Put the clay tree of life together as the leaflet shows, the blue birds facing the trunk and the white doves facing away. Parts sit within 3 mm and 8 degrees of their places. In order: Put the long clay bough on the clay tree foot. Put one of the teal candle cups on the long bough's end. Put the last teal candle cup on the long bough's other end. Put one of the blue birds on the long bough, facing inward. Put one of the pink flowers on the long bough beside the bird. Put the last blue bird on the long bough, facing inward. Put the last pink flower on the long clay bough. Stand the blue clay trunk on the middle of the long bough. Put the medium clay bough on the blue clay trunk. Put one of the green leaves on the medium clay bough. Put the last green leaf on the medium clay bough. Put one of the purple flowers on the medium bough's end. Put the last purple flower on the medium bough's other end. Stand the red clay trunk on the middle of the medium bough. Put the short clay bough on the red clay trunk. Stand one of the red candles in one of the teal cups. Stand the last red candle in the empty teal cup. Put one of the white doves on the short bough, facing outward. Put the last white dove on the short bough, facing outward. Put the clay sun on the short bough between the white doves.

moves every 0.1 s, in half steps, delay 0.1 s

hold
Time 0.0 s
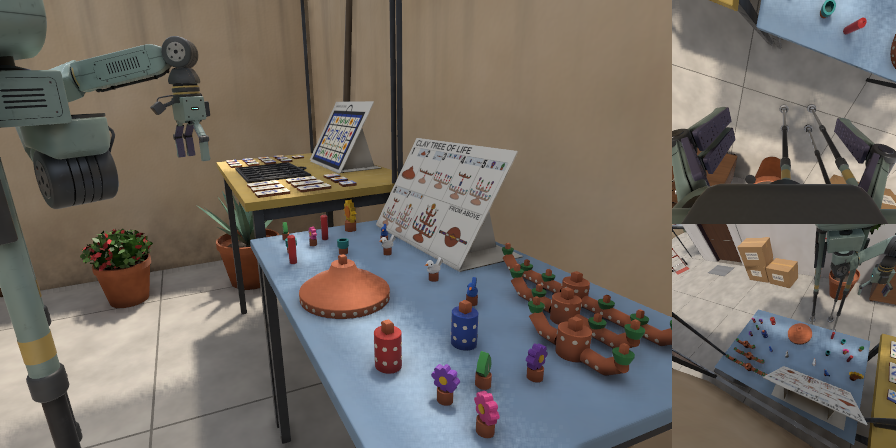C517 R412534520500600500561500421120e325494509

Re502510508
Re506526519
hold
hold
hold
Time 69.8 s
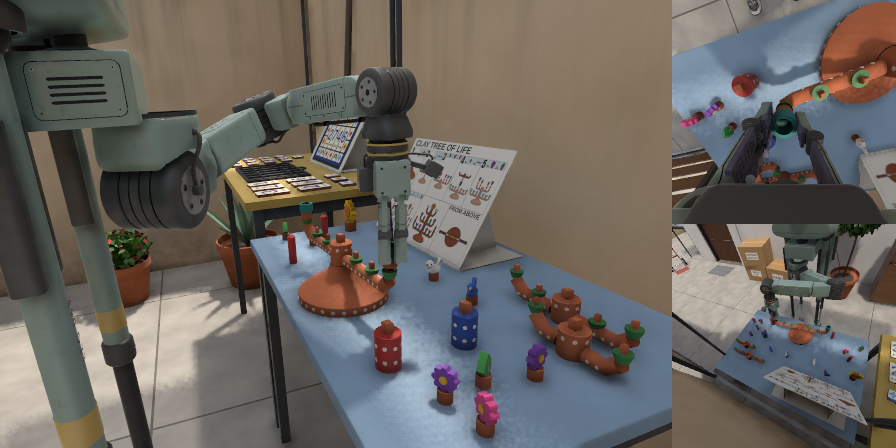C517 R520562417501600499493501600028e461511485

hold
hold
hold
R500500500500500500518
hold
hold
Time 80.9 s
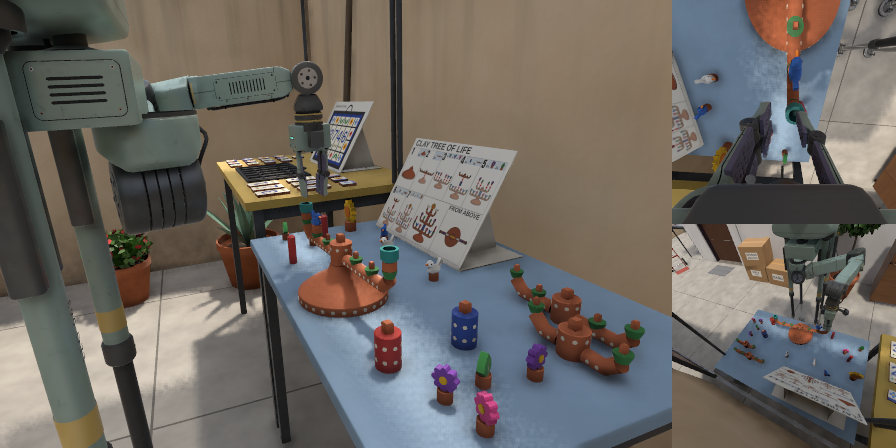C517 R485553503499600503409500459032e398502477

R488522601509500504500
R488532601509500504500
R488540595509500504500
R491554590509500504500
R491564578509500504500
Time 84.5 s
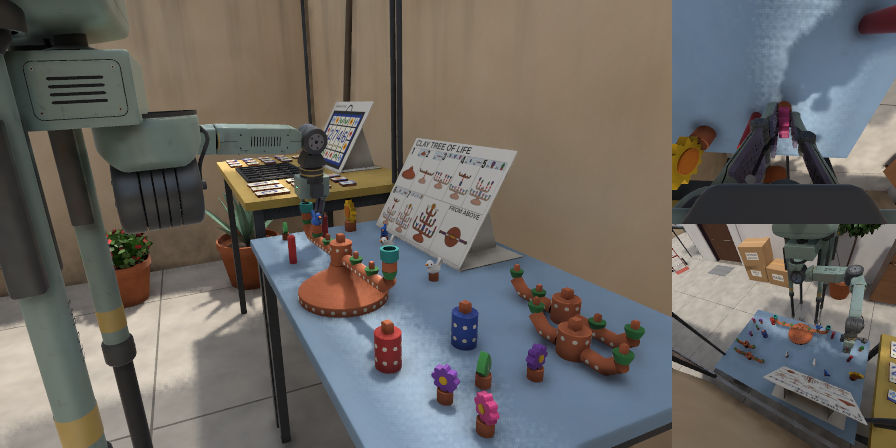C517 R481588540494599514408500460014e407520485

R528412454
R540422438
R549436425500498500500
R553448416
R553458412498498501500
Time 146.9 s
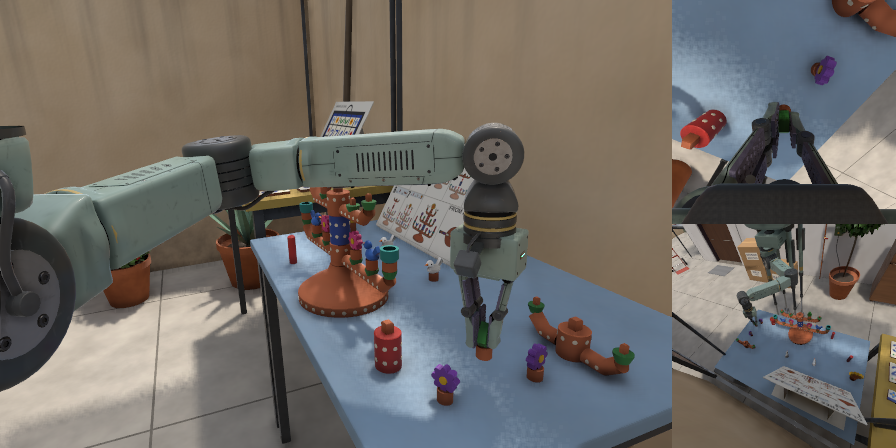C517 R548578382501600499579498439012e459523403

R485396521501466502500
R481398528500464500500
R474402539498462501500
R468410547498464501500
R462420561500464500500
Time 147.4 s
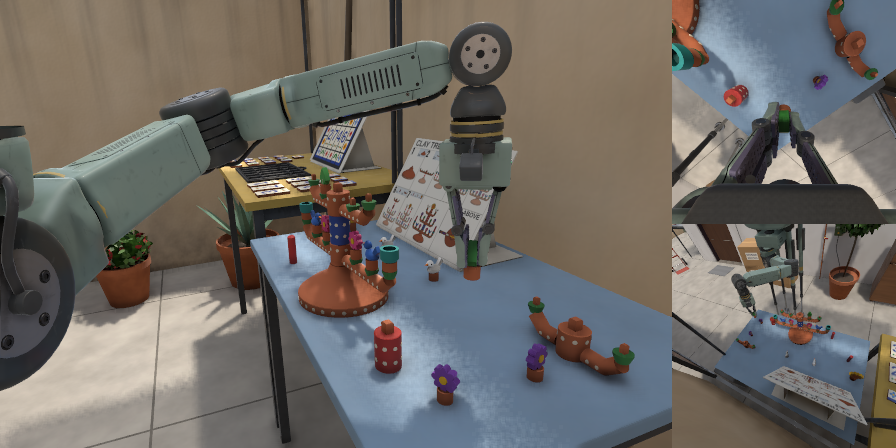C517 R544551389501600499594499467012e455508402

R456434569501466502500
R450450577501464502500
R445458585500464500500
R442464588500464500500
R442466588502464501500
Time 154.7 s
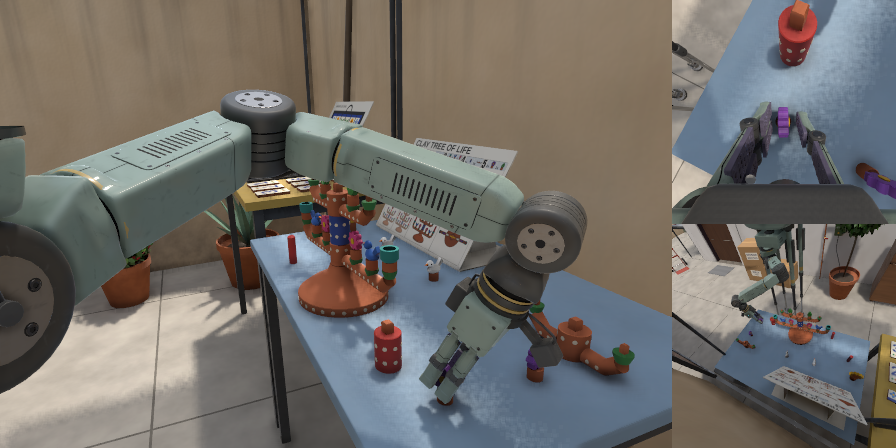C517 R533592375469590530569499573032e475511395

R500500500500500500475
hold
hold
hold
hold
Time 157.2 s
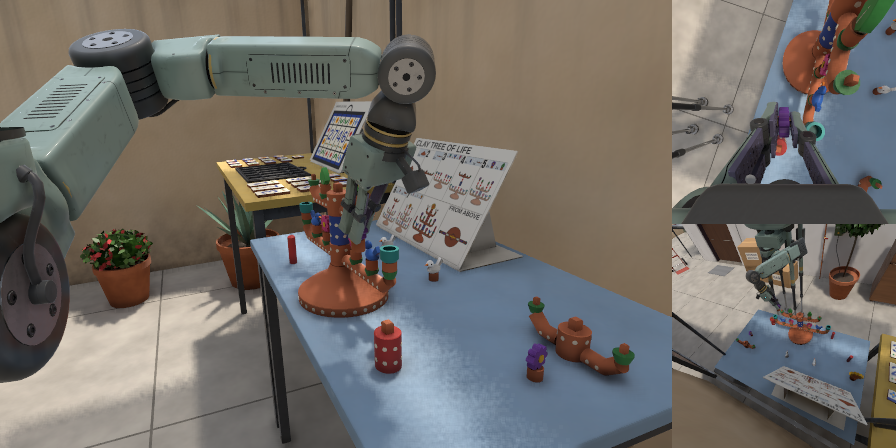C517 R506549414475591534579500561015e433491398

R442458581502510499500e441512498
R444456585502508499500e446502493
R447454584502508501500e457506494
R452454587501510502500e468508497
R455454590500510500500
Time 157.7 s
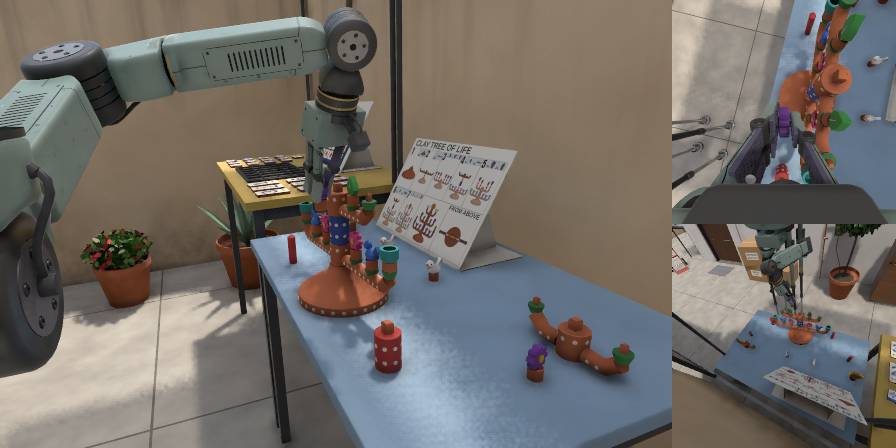C517 R491537436477590536584500554015e418494397

R465454594502508499500
R473454593502508501500
R487452598502510501500
R498452601502510499500
R511456601504508499500e564506513
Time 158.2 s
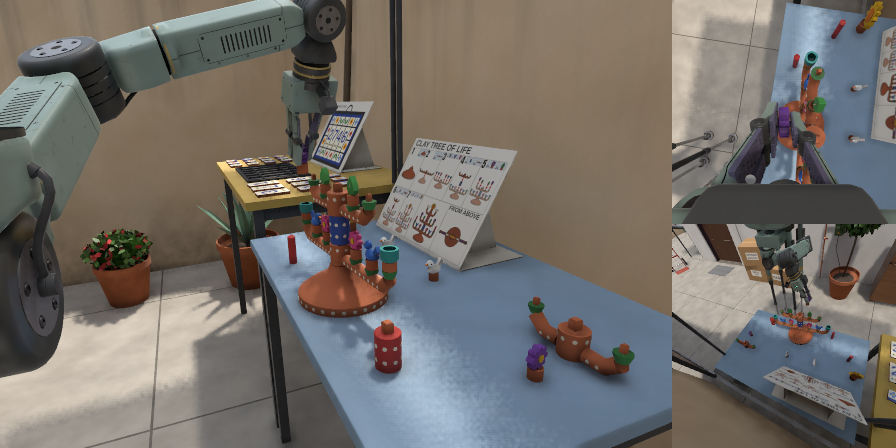C517 R483524462480591537588500547015e418493397

R518466599504508499500
R521488594502506501500
R519510578
R513528546
R509534516
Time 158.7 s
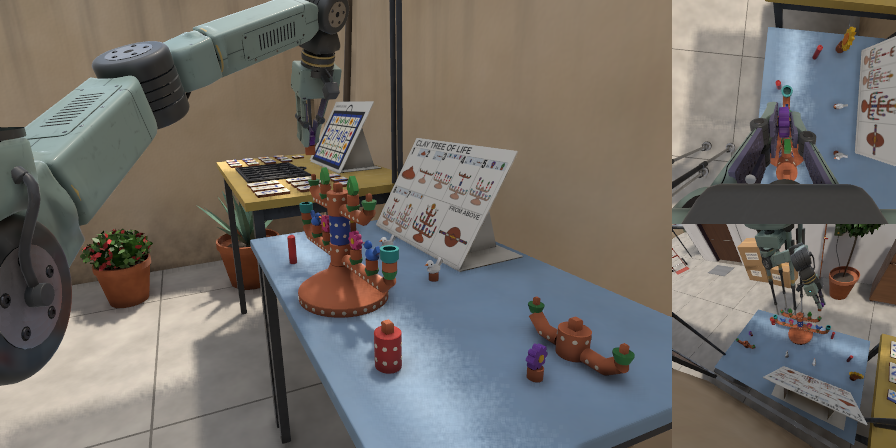C517 R487521485482591538590500543015e438495399

R502522501
R502508499
hold
hold
hold
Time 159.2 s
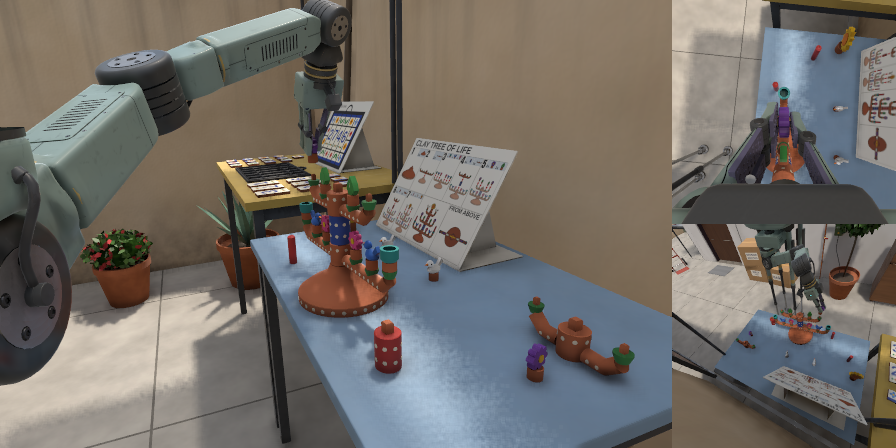C517 R487525486482590539590500543015e438497400

hold
R500514500
R499526502502502499500
R499530502
R500524500
R500518500
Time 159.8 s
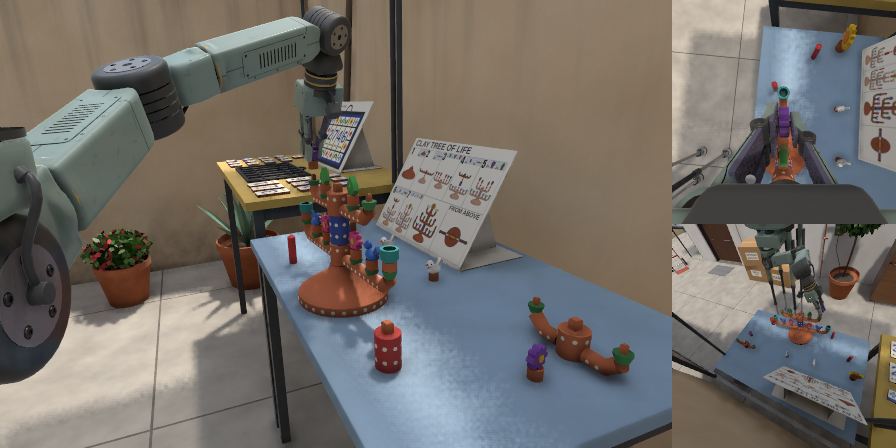C517 R487529486482590540591499542015e436499401

R500514500
R500512500
R500514500
R500512500
R500508500
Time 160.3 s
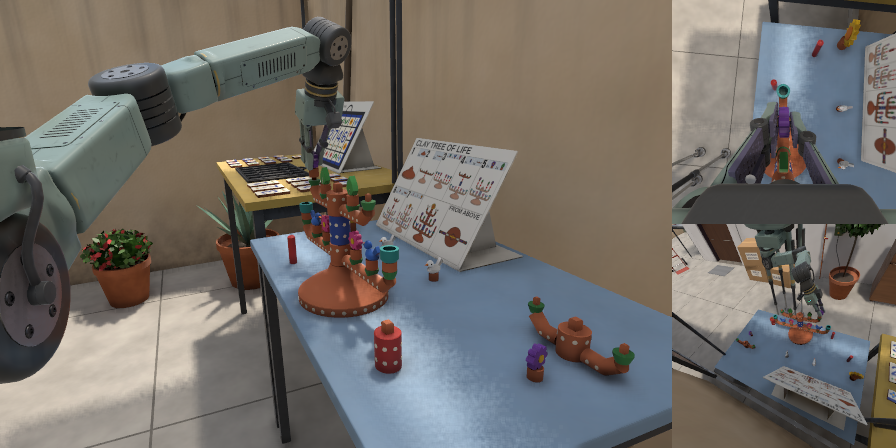C517 R487533486482590540591499542015e434501402

R500504500
hold
hold
hold
R500500500500500500517
hold
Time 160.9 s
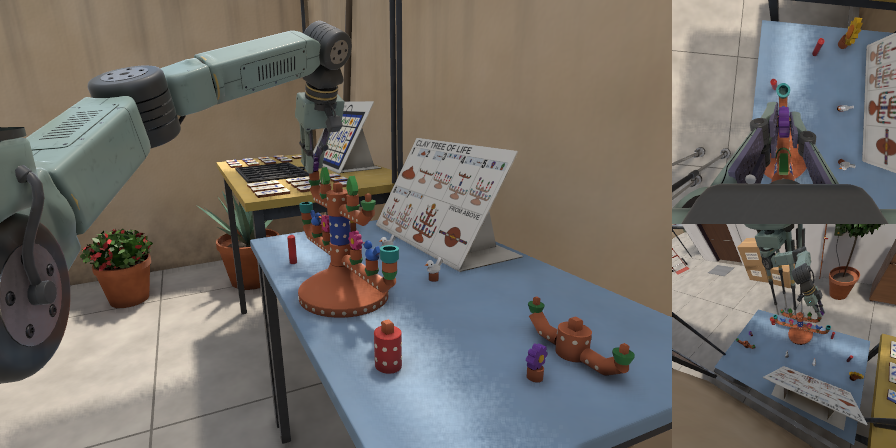C517 R487534486482590540591499542015e434501402

hold
hold
hold
hold
hold
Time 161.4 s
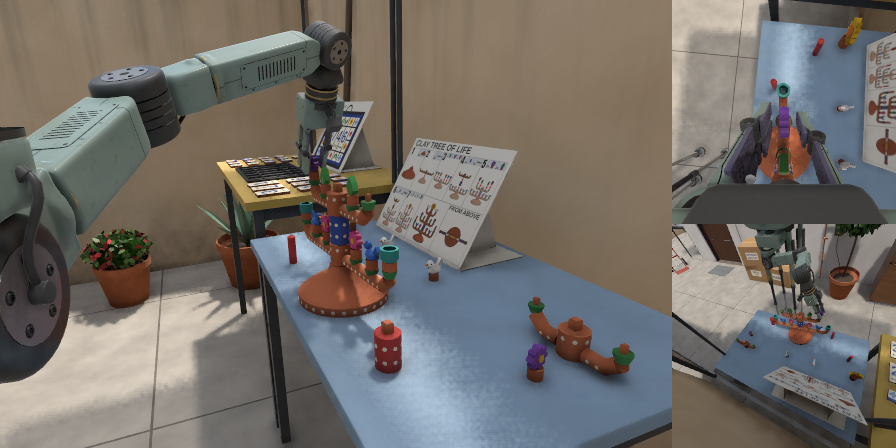C517 R487534486482590540591499542032e434501402

hold
R500478500
R501456498
R511434486500498500500
R525428470498494501500
R545454445498486499500
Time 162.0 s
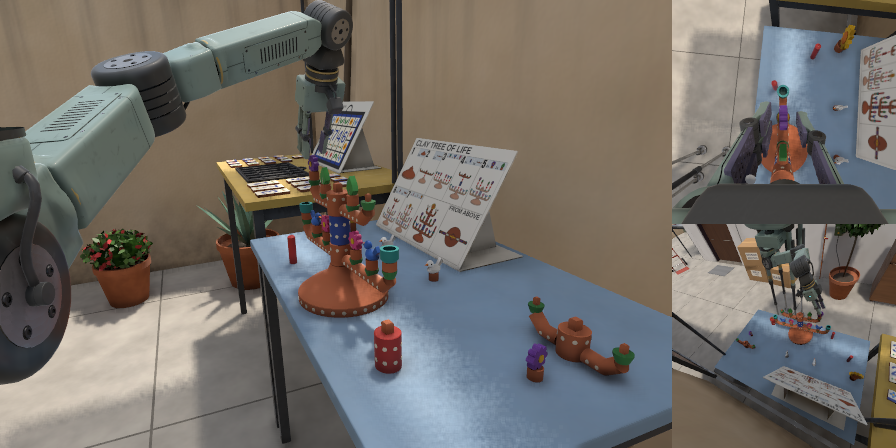C517 R489524484482590540590499543032e437497400

R559486424495478497500
R562510419493472496500
R563520421493466496500
R559526424492462494500
R559528424492462494500e542520500
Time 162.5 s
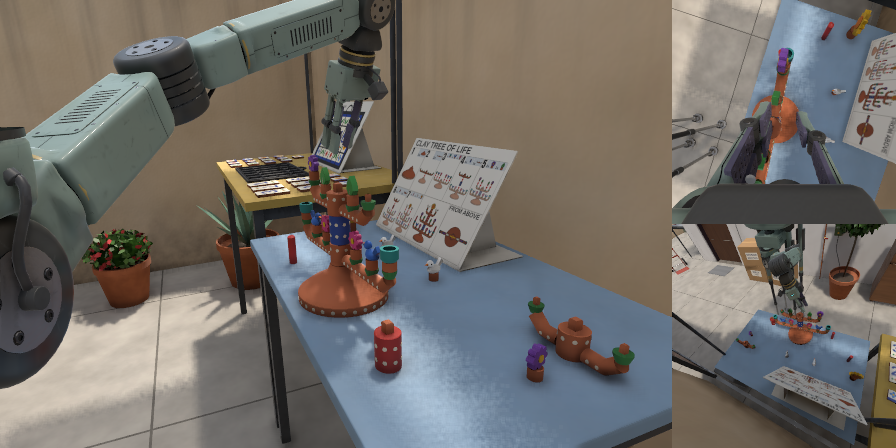C517 R504523465477592530578499563032e446494398

R557526425492464494500
R558526427492464494500
R558528427493462492500e534504494
R556528427493462492500e529500494
R557526425495462491500e527502494
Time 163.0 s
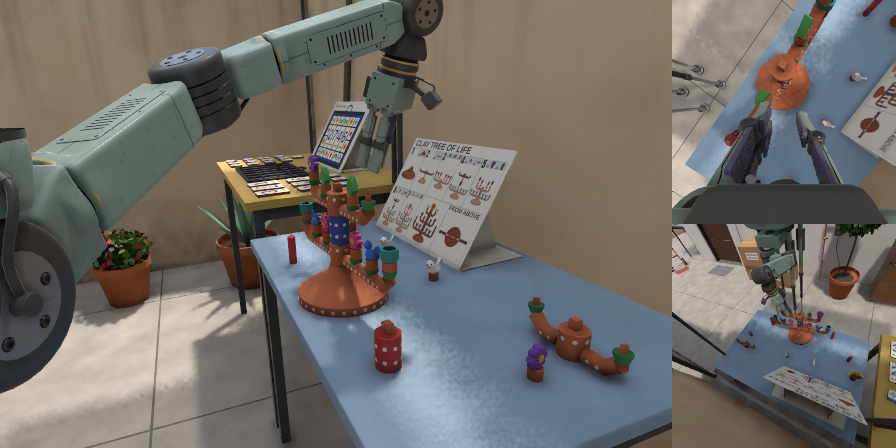C517 R518529447475595518555499584032e456498398

R560526426495464491500e527506494
R558526429495464491500e524496489
R556526427495464491500e522494489
R558524427497462490500e521504492
R558524429499462490500e524516497
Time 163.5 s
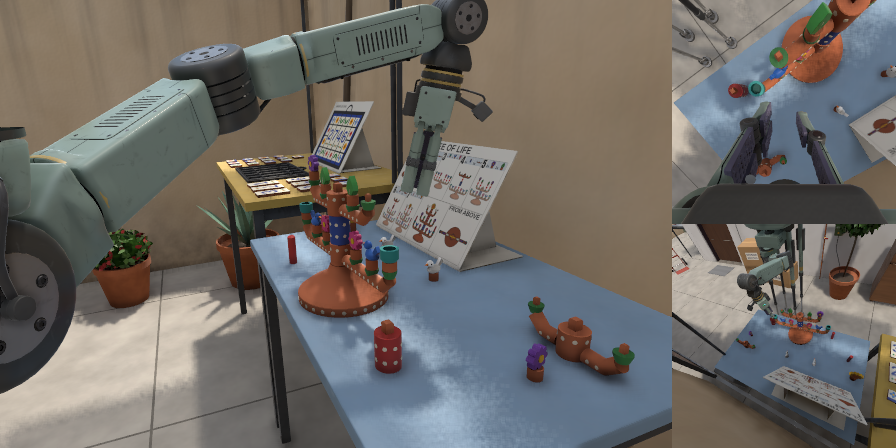C517 R533536428479597506524499597032e463497396

R558526429499464488500e523518500
R557526429499464490500e522512496
R558528427499462490500
R560528426499462490500
R557532429501464489500
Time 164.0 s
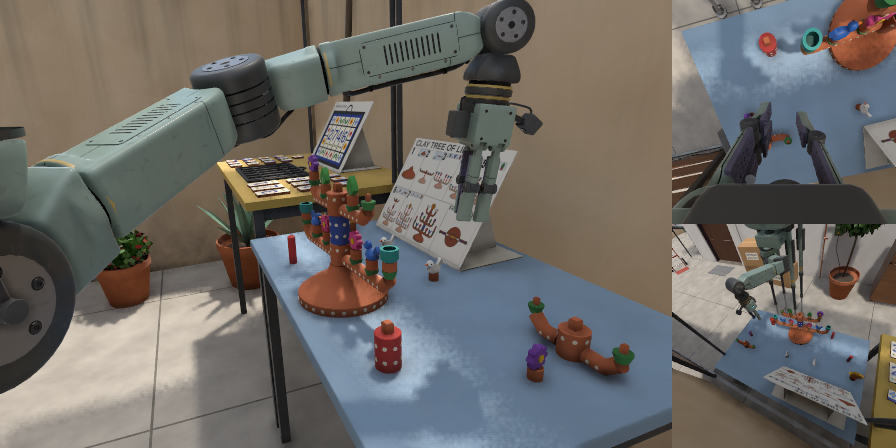C517 R550544407487599499486499599032e469500394

R557538431503462489500
R552548437504462491500
R548558442504464491500
R541576448504466491500
R534590459502470491500
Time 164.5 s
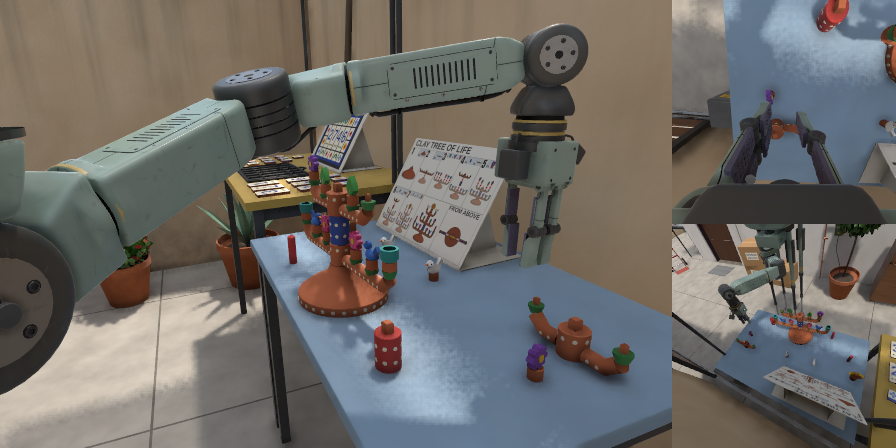C517 R564556390496600500454498589032e476505393

R521594473502478493500
R512592484501488496500
R505570494
R502548499500498500500
R501524502
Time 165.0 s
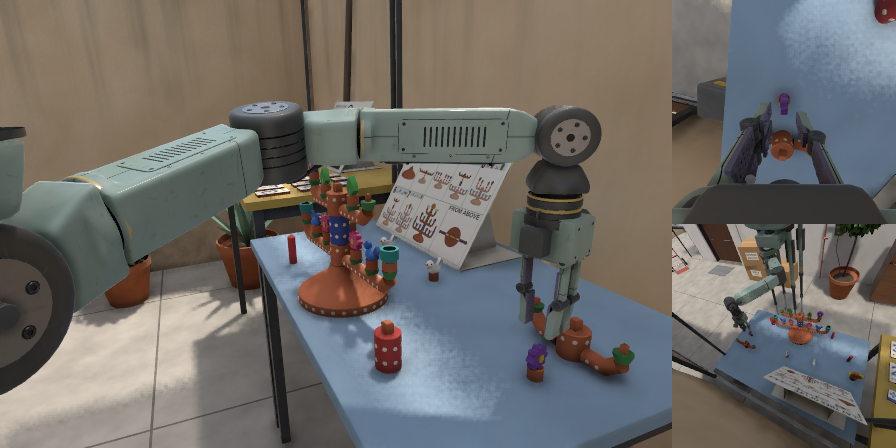C517 R568578384499600500442499582032e479514394

R500508500
R498500501
hold
hold
hold
R498518501499502498500
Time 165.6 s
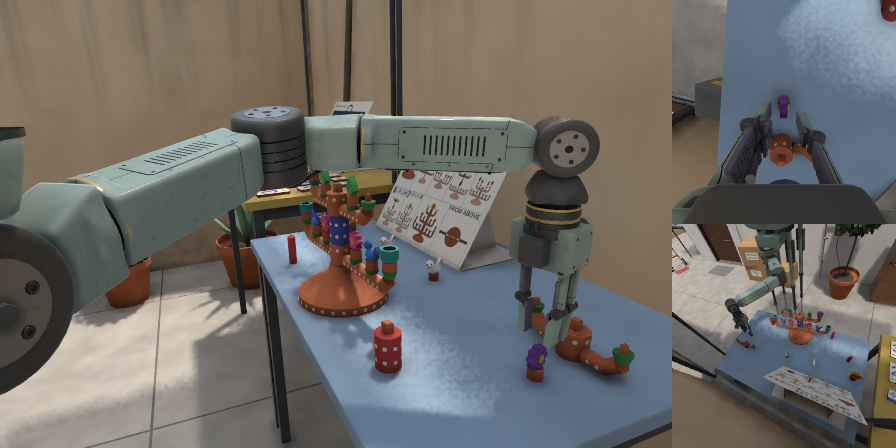C517 R568580385499600501442499581032e479516394

R496538499499502496500
R496550499499502496500
R498546501
R500536500
R500526500
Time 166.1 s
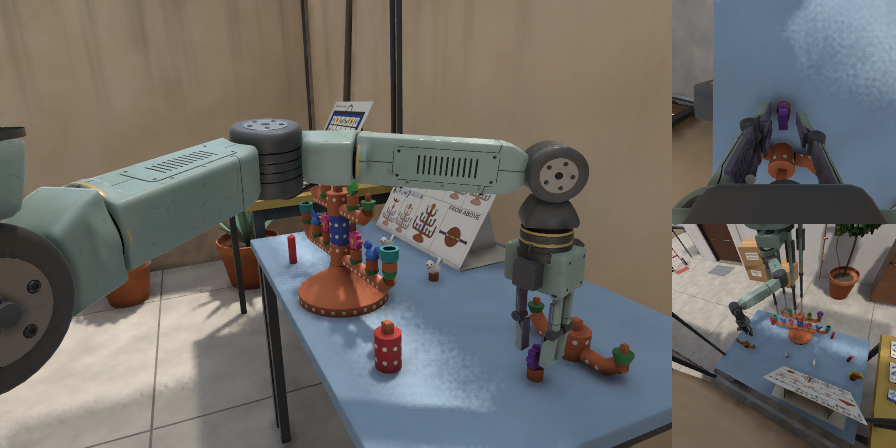C517 R567588384501600500443501582032e477520396

R500514500
hold
hold
R500500500500500500475
hold
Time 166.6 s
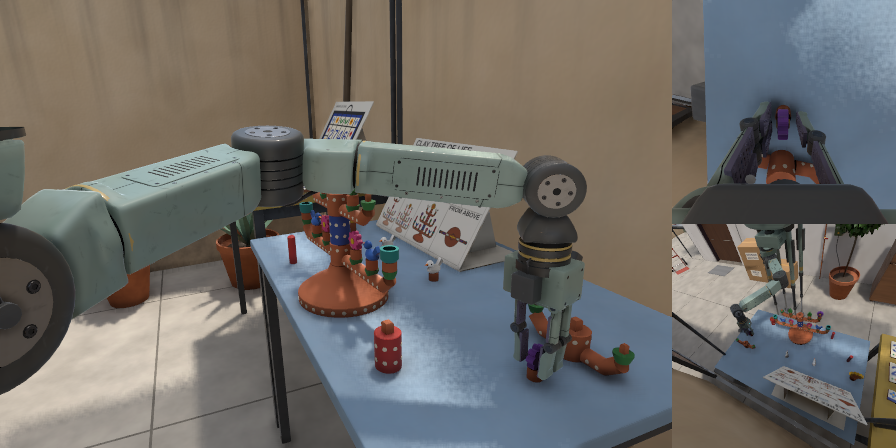C517 R567593384502600500443501582032e477522396

hold
hold
hold
hold
hold
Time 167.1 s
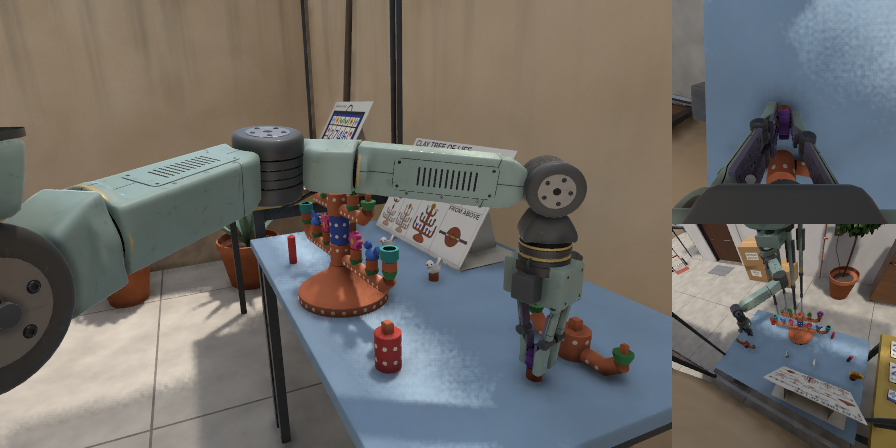C517 R567593384502600500443501582015e477522396

hold
hold
hold
R500478500
R499454502500498500500
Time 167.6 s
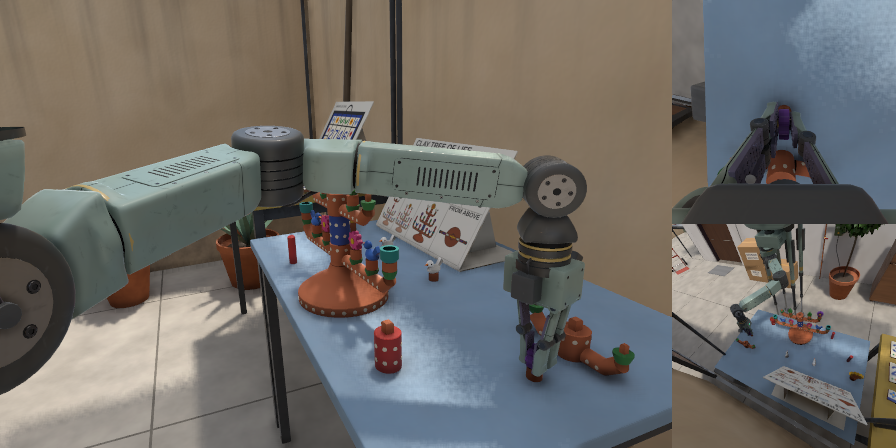C517 R567592384501600500443501582014e477522396

R492426509500490500500
R485412513500480500500
R476412519498472501500
R470418525498466501500
R463428532500462500500
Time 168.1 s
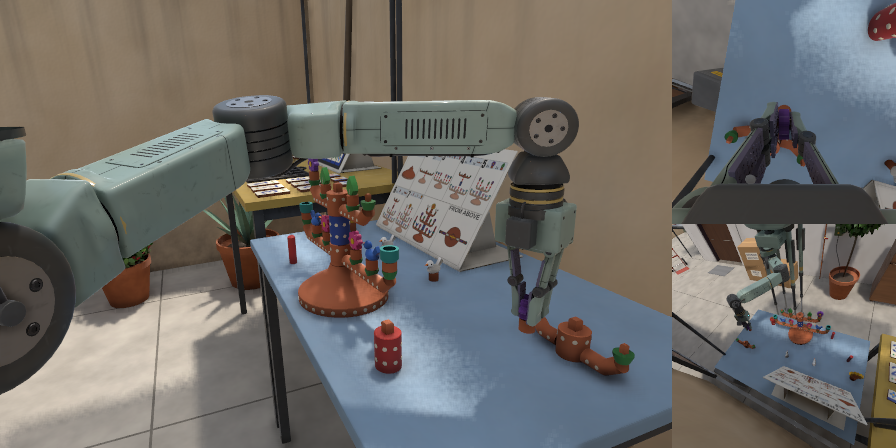C517 R564572388502600500430501572014e473512396

R460434535501462502500
R457438538501462502500
R454442541499462502500
R452446541498462501500
R450446542500462500500
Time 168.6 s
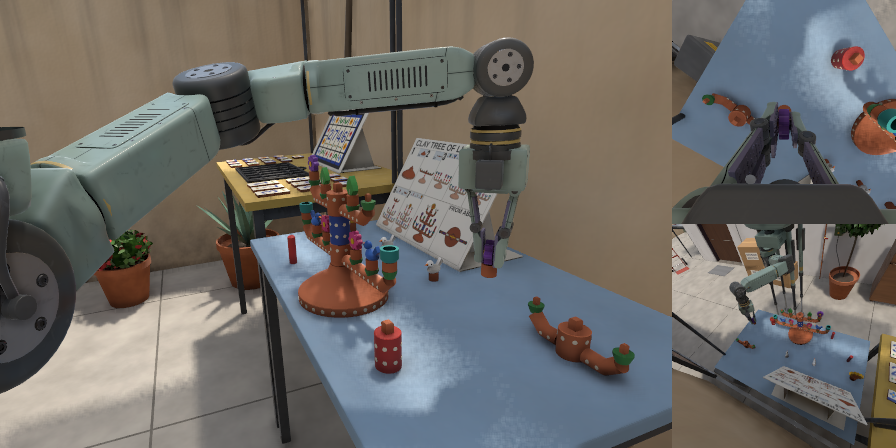C517 R552555398501600500410501543014e462502398

R448448542500462500500
R450448542500462500500
R449448546501462502500
R448448544501462502500e463476496
R448446544501462502500e463478496
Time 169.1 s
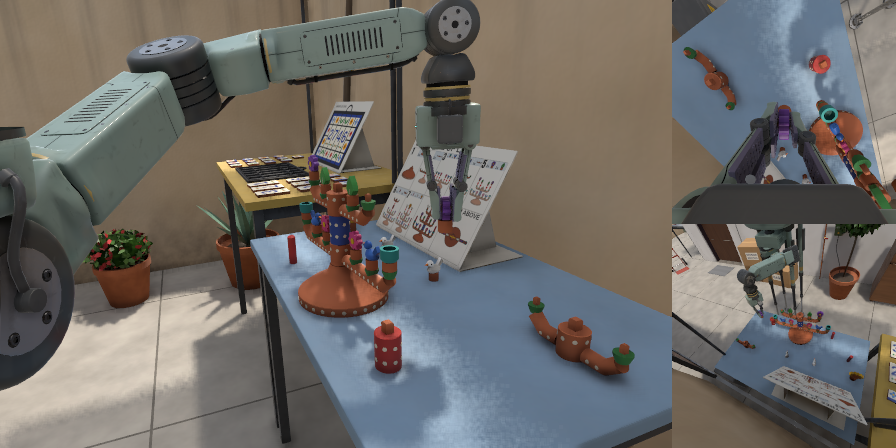C517 R539541409501600501400501510014e450494398

R448448544500462500500
R448450544500462500500
R448448544500462500500
R446448545500464500500e474488495
R443452548501464502500e475500501
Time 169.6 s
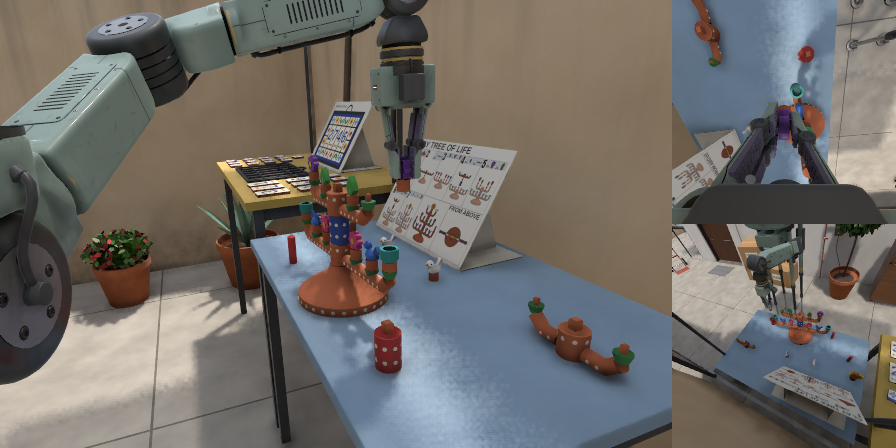C517 R526529419501600501402502478014e440488396

R440468551499472502500e472510504
R443488548498482501500e472522512
R465514531500492500500e479528512
R487528512e486522510
R500522500e495512506
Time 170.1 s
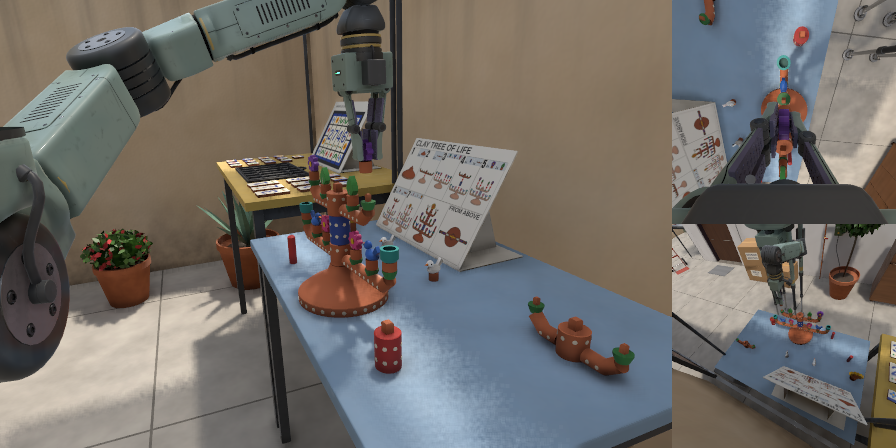C517 R512524431501600501410501457014e433491398

R501508498
hold
hold
R502514499501498502500
R503526497499498502500
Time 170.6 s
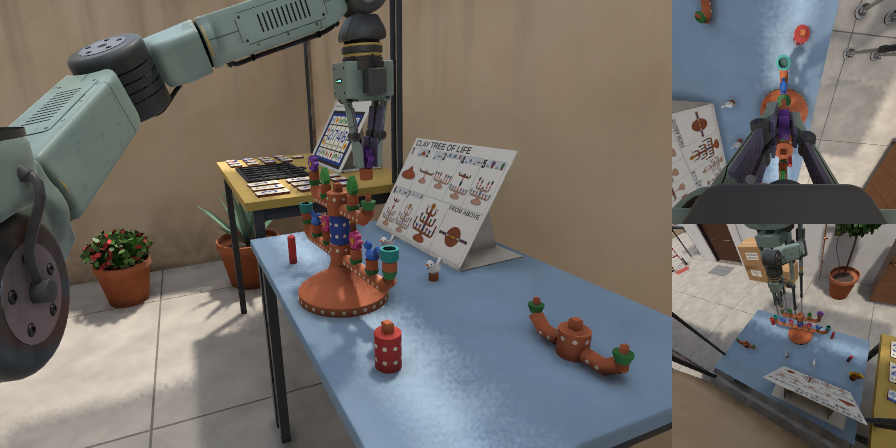C517 R512526431501600501410501457014e432493398

R503528497
R504522499
R502516499
R500514500
R501514502
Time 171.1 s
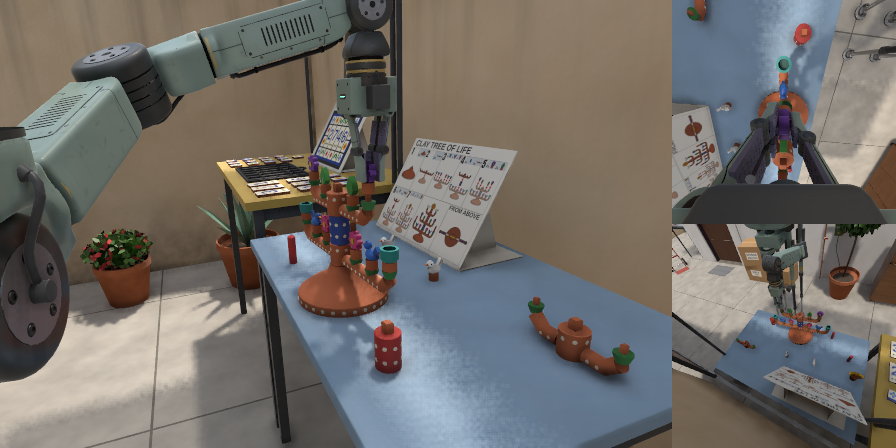C517 R513532430500600501410500457014e432495399

R502514501
R502512501
R500508500
R500504500
hold
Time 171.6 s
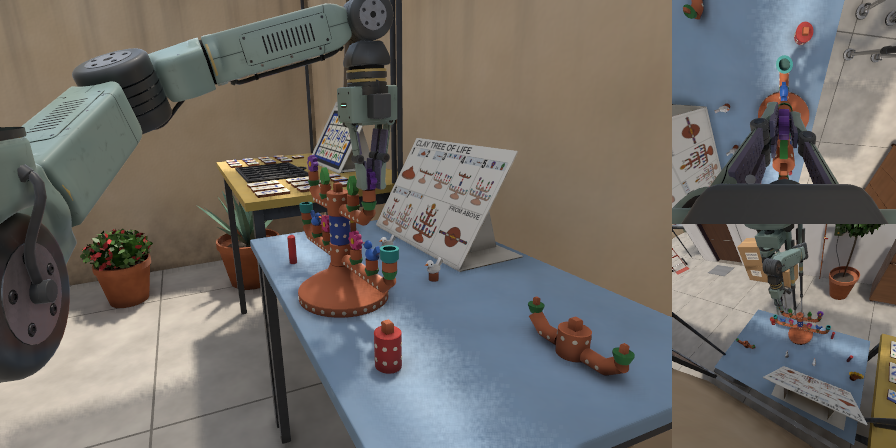C517 R513535431500600501410500457014e432497400

hold
R500500500500500500517
hold
hold
hold
hold
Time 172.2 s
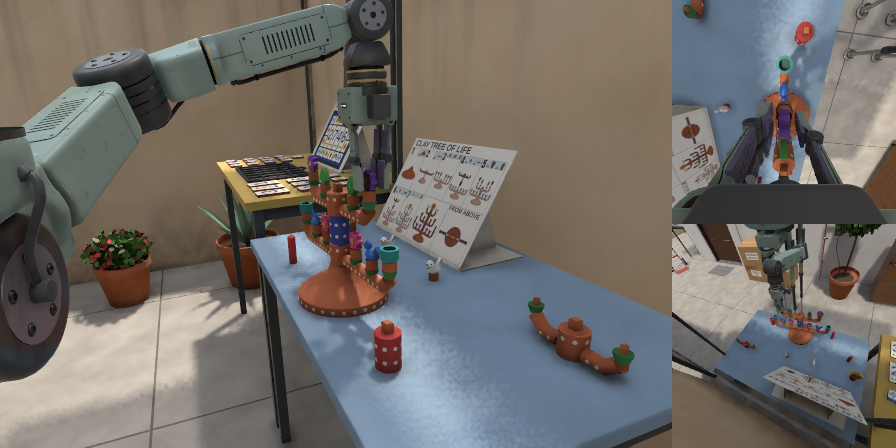C517 R513535431500600501410500457028e432497400

hold
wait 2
R500480500
R499458498
R500436485500498500500
R502434470498494499526
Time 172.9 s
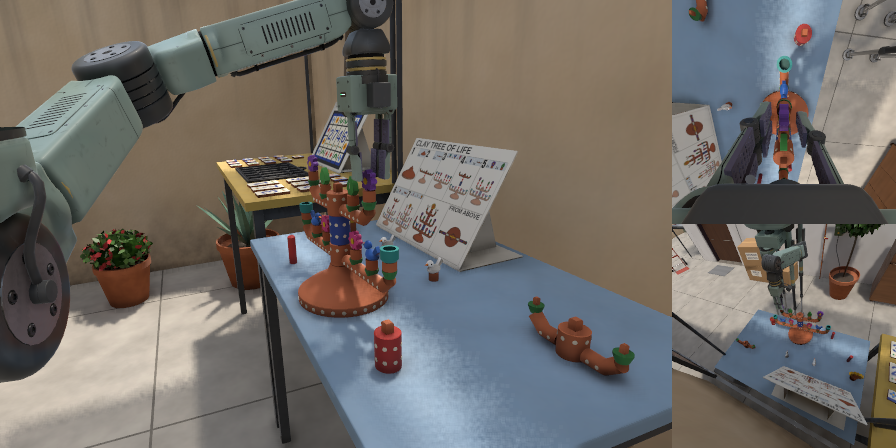C517 R513529430500600501410500457032e432495399

R505462446493484496500
R505502426486474494500
R506530419483468490500
R505542424484468488500
R505552430484468488500
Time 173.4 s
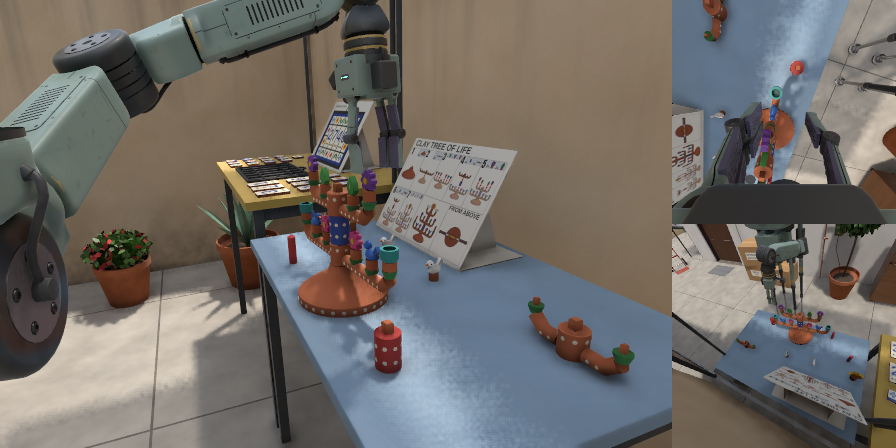C517 R515526414506599492420500440058e428492398

R503558439484468488500
R503570447483468486500
R504576457485468486500e448552509
R503580468487468485500
R503582474489468482500
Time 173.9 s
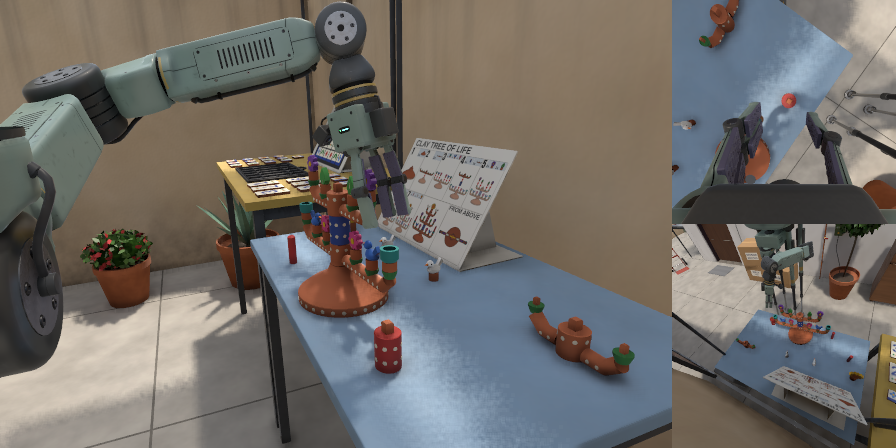C517 R516541401520597484438500421058e416500399

R503584480489468482500
R502586485489470484500
R502586491492476488500
R500584494495482489500
R499566498
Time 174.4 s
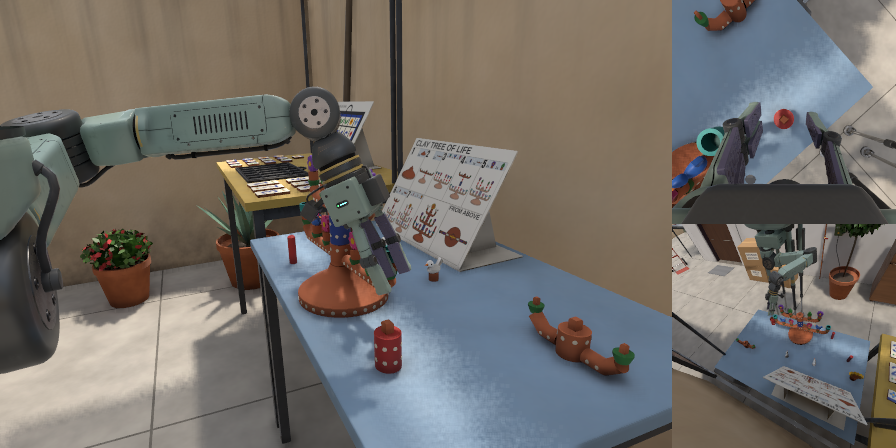C517 R516565396538591484463499407058e404513399

R499546498
R500524500e496514501
Re498508501
hold
hold
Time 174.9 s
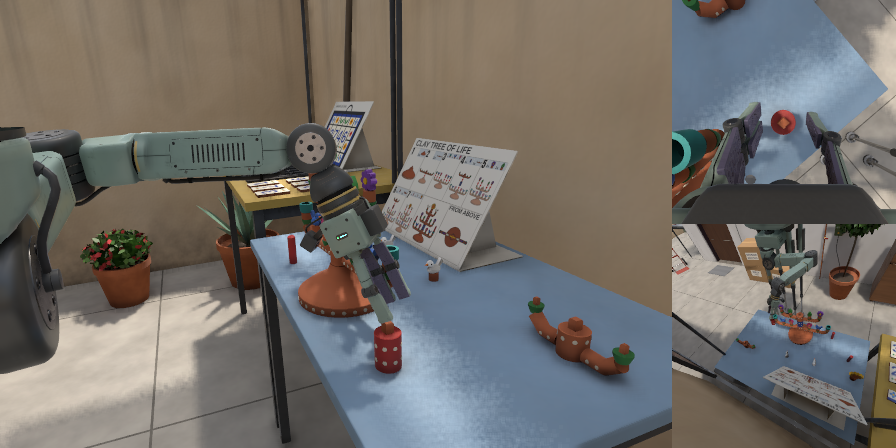C517 R516574396540590484465499406058e401519399

R498526501502500499500
R498552501
R500568500
R500572500
R500560500
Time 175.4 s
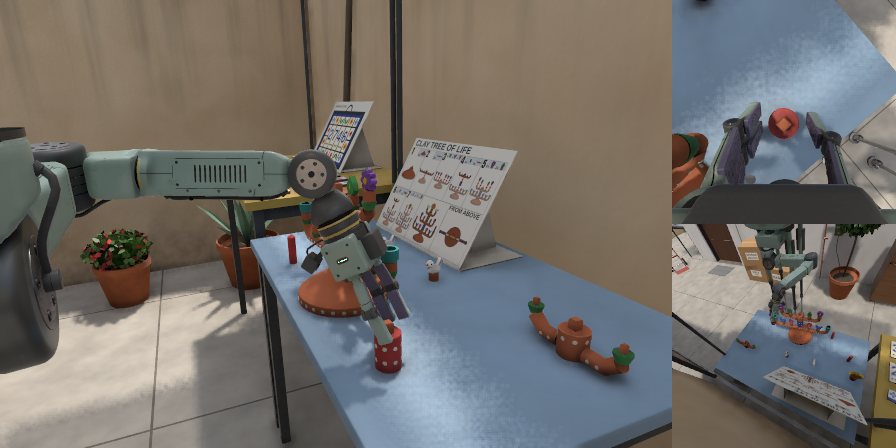C517 R516583396540590485465500406058e401523399

R500540500
R498520501e500516500
hold
R500500500
R500498500500500500473
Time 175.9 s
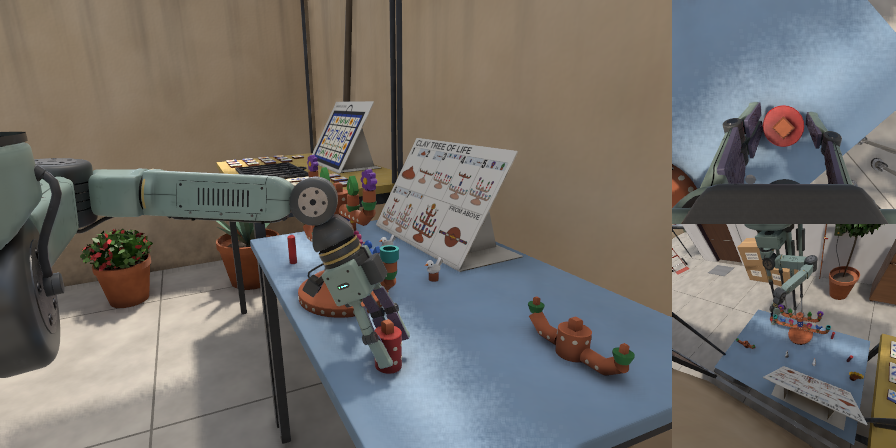C517 R516592396540590485465500406058e401529400

R500500500
hold
hold
hold
hold
